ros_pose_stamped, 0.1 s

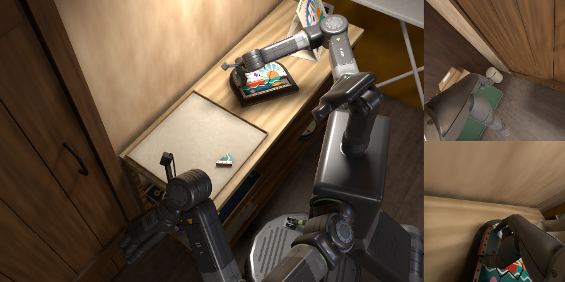R 469 -456 52, 1 0 -100, 49 -87 1, 40, tips 15 8 124, 15 81 126, 6 44 66, -10 42 59, -22 41 54. L 447 396 364, 0 0 -100, -76 -65 0, 96, tips 15 12 123, 21 -106 124, 4 -106 125, -13 -107 122, -28 -104 102. Base. Camera 189 665 1240, 20 -54 -82, -95 -33 -1
right_pose: {position: {x: 0.4686, y: -0.4562, z: 0.0516}, orientation: {x: 0.967, y: 0.254, z: 0.004, w: 0.003}}
right_gripper: {position: 0.0397}
right_thumb: {thumb_x: 0.0145, thumb_y: 0.0077, thumb_z: 0.1244}
right_index: {index_x: 0.0151, index_y: 0.0810, index_z: 0.1256}
right_middle: {middle_x: 0.0061, middle_y: 0.0439, middle_z: 0.0664}
right_ring: {ring_x: -0.0102, ring_y: 0.0418, ring_z: 0.0590}
right_little: {little_x: -0.0219, little_y: 0.0406, little_z: 0.0536}
left_pose: {position: {x: 0.4475, y: 0.3963, z: 0.3639}, orientation: {x: 0.907, y: -0.421, z: 0.000, w: 0.003}}
left_gripper: {position: 0.0960}
left_thumb: {thumb_x: 0.0150, thumb_y: 0.0120, thumb_z: 0.1231}
left_index: {index_x: 0.0211, index_y: -0.1057, index_z: 0.1242}
left_middle: {middle_x: 0.0040, middle_y: -0.1062, middle_z: 0.1253}
left_ring: {ring_x: -0.0125, ring_y: -0.1069, ring_z: 0.1215}
left_little: {little_x: -0.0281, little_y: -0.1044, little_z: 0.1022}
base: {forward: 0.0000, left: 0.0000, turn_left: 0.000}

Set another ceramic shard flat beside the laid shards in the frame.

right_pose: {position: {x: 0.4660, y: -0.4580, z: 0.0505}, orientation: {x: 0.967, y: 0.254, z: 0.004, w: 0.003}}
right_gripper: {position: 0.0248}
right_thumb: {thumb_x: 0.0146, thumb_y: 0.0120, thumb_z: 0.1244}
right_index: {index_x: 0.0154, index_y: 0.0765, index_z: 0.1254}
right_middle: {middle_x: 0.0061, middle_y: 0.0439, middle_z: 0.0686}
right_ring: {ring_x: -0.0102, ring_y: 0.0411, ring_z: 0.0597}
right_little: {little_x: -0.0215, little_y: 0.0404, little_z: 0.0542}
left_pose: {position: {x: 0.4473, y: 0.3964, z: 0.3639}, orientation: {x: 0.907, y: -0.421, z: 0.000, w: 0.003}}
